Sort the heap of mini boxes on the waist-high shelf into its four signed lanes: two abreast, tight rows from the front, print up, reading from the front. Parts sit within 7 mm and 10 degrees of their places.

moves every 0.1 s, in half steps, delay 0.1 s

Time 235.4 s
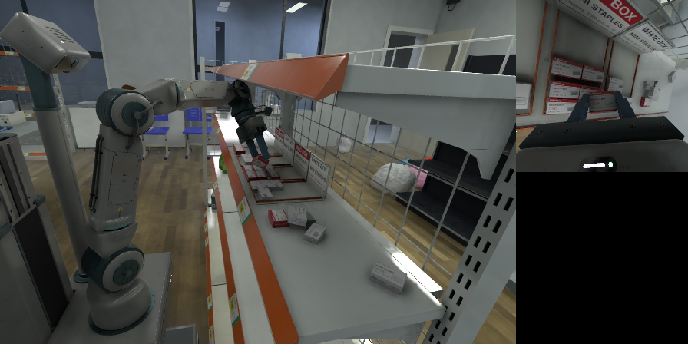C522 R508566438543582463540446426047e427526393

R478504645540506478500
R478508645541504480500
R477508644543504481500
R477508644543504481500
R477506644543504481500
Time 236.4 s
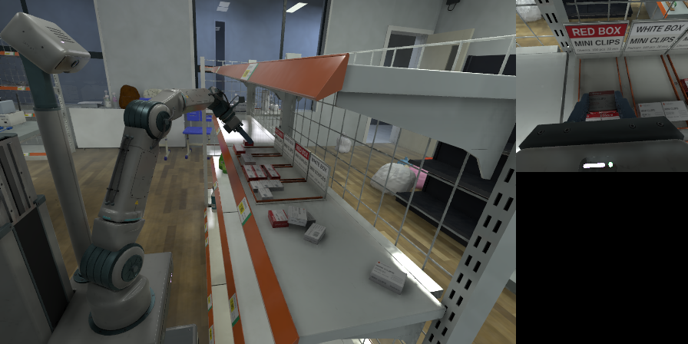C522 R497569507568573511520496402047e428535418

R501502510504500499500
hold
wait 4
R501498499
hold
R501500499
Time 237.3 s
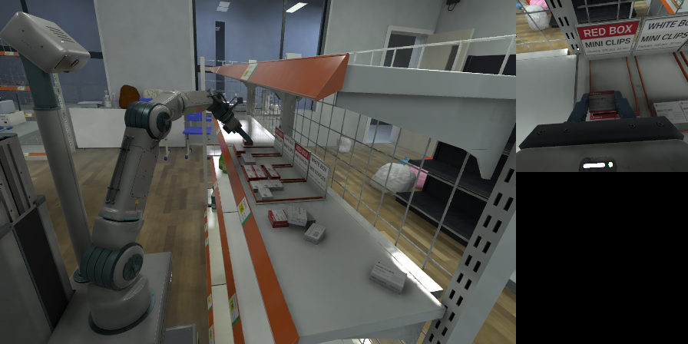C522 R497570512569571515520500402047e427535420

hold
hold
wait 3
R499510499500500497500
R497518500500498494500
R497522500
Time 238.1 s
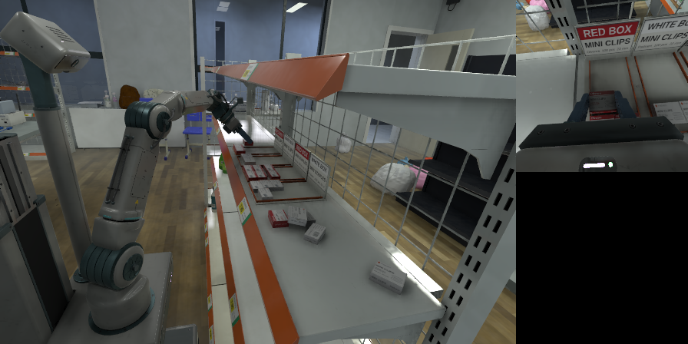C522 R497571512570570515520500402047e427535420

R499520499
R500518497
R500514500
R499508501
R497504503
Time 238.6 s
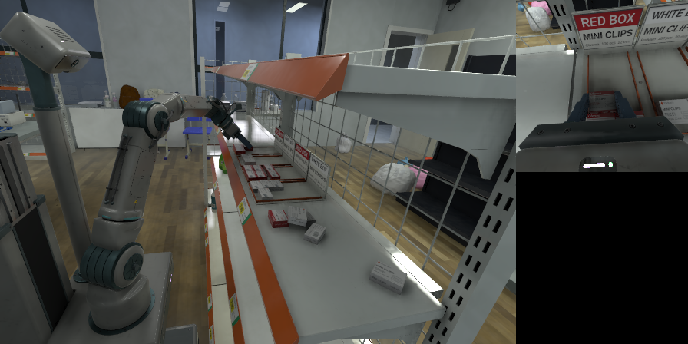C522 R496576512571569515521500402047e426535419

R496502501
hold
hold
hold
R500498500500500500510
R500498500500500500505
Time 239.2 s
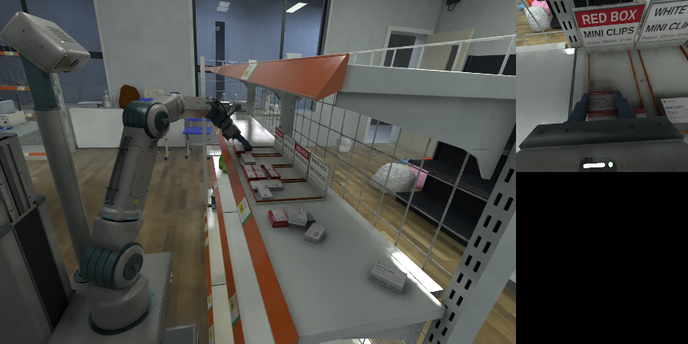C522 R496577512571569515521500402047e426535420

hold
hold
hold
hold
R500484500
R500470497
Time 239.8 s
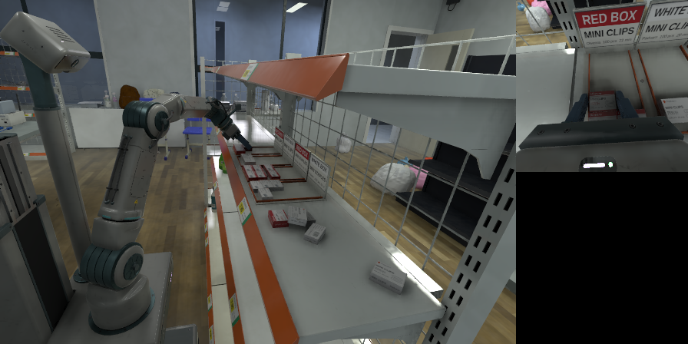C522 R496576512571569515521500402052e426535420

R505468487
R512480472499496501500
R522490445499490501500
R530496419498486504500
R539498393498482504500
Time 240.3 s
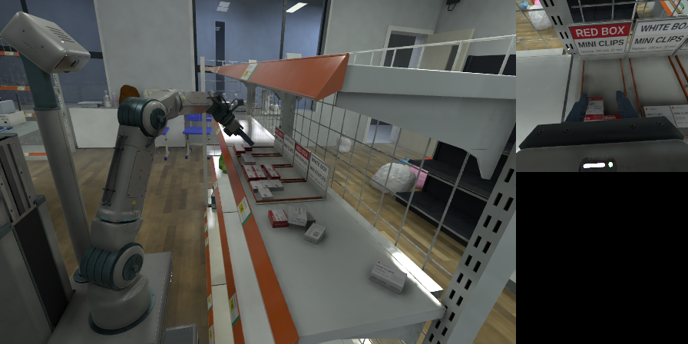C522 R500571502569570519527499404052e426530409

R545500382498480504500
R548500374498480504500
R548498374498480504500
R549498372500482503500
R547500372500482503500
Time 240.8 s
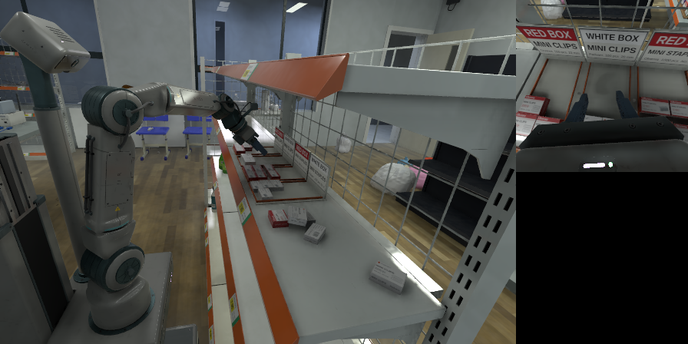C522 R512571470563572530544499410052e420523384

R547500372500482503500
R548498374499482501500
R549498372500482500500
R549500372500482500500
R549500372500484500500
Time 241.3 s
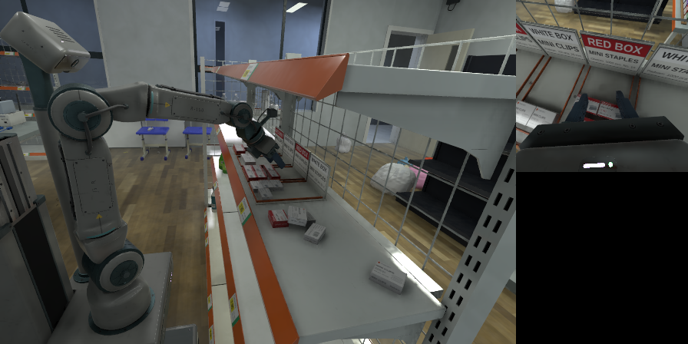C522 R522571441557572539556500417052e415523372

R548500374500486500500e506502477
R548498374500486500500
R548498374499486499500
R551500374499486499500
R549500372501486499500
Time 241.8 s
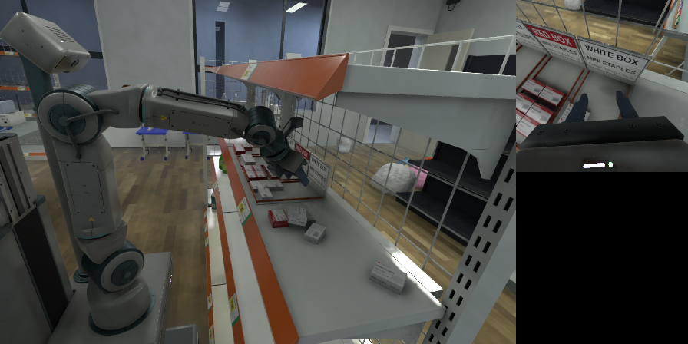C522 R536571405551572546567500426052e418523370

R551498371501488499500
R549498372500490497500
R551500374500490497500
R552500372501492499500
R551500371501492499500
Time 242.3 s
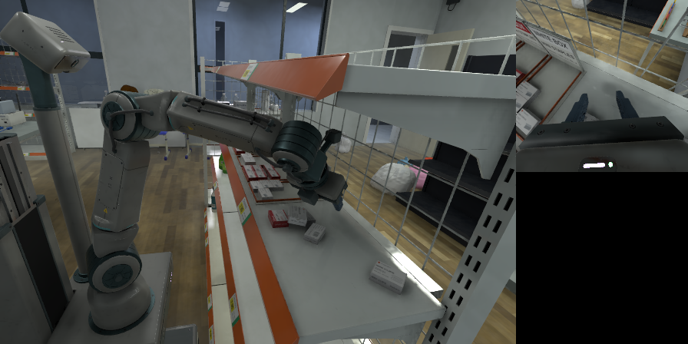C522 R547570375548571551573500432052e436526381

R549500372501494499500e626552473
R549502372501494499500
R549502378
R540502395501498499500
R533500419
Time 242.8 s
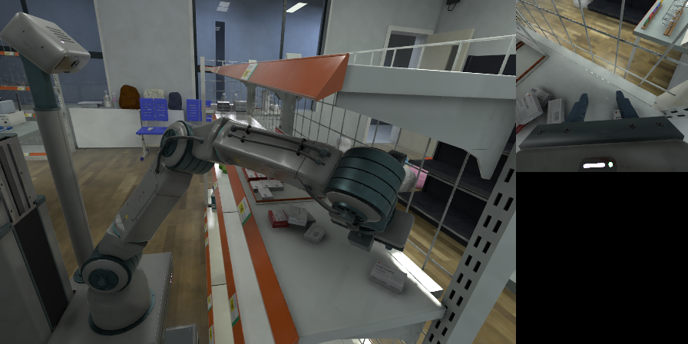C522 R560570340545571554577500436052e470542368

R522500448500500500500
R513498471
hold
R501500499
hold
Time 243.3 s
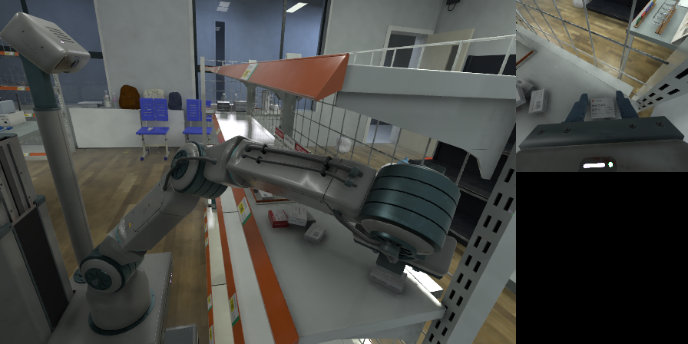C522 R563570333545571554577500436052e475546361

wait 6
R500500500500500500509
hold
hold
hold
hold
hold
R497504500
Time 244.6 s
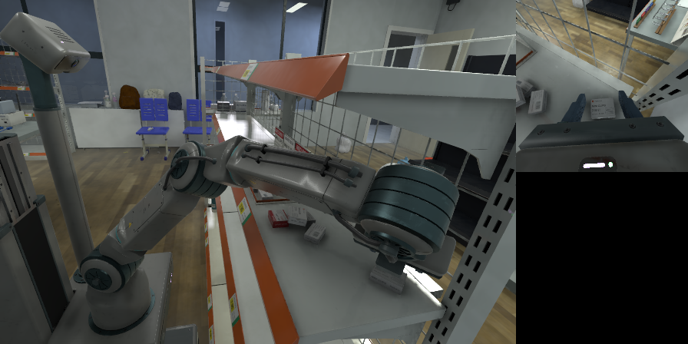C522 R563570333545571554577500436061e475546361

R497508500
R497516500
R497524500
R497528500e504502513
R500526500
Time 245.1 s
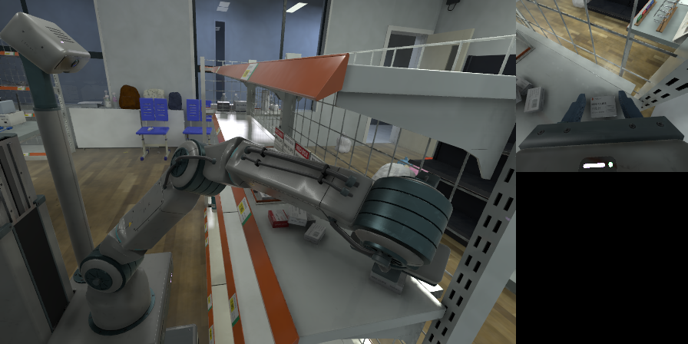C522 R562575333545571554577500436061e474546363

R500520500
R500512500
hold
hold
R500500500
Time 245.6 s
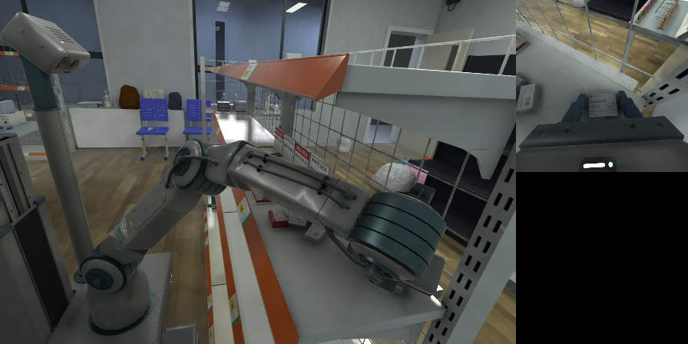C522 R562578333545571554577500436061e475546364

hold
R500500500500500500480
hold
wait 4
R500492500
R499484501
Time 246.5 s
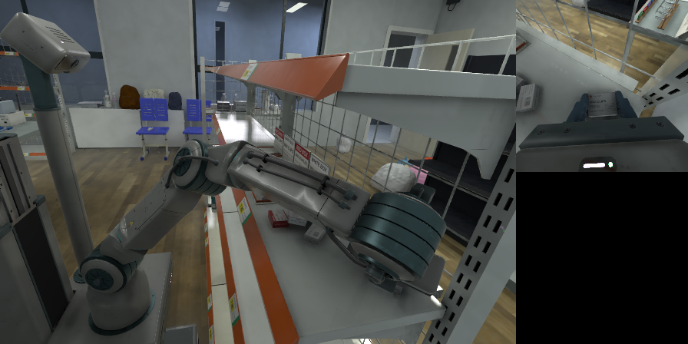C522 R563578333545571554577500436049e475546364

R496472510
R490468524500502500500
R480474552499506501500
R470486579499510501500
R461492604497514503500e415440584
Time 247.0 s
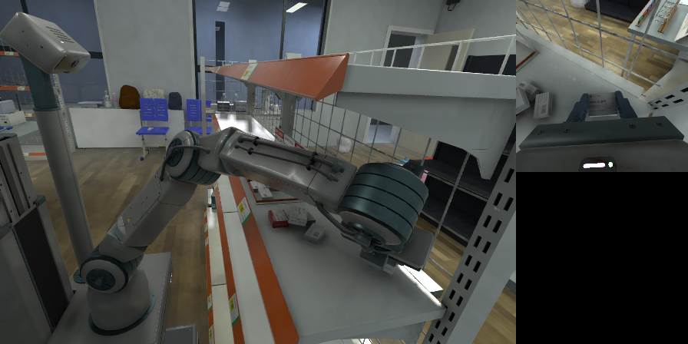C522 R560572340547571553575500434049e471542367

R455494615497514503500e394440580
R452496623497516503500e377444557
R452496623497516503500e365450527
R451496625497516503500e364458491
R451498625499514501500
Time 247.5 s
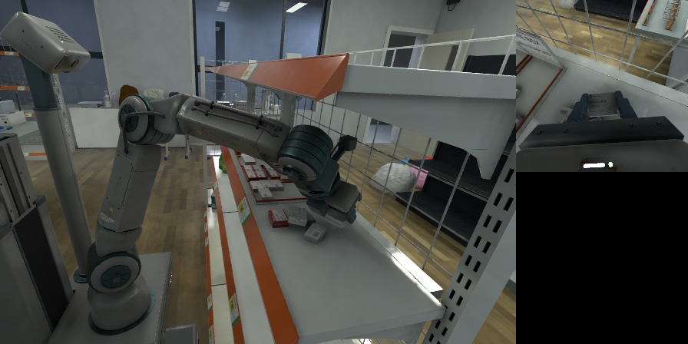C522 R549571370552573544565500424049e443528383

R452500623499516501500
R453500625499516501500
R455496626500516500500
R453496625500516500500
R452498623500516500500
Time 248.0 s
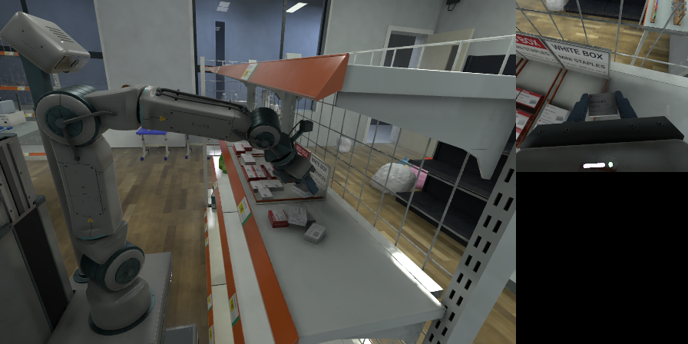C522 R536570405558573535552499415049e416523365

R452498623500516500500
R452498623500516500500
R452498626501516499500
R453500625501516499500
R453500625501516499500
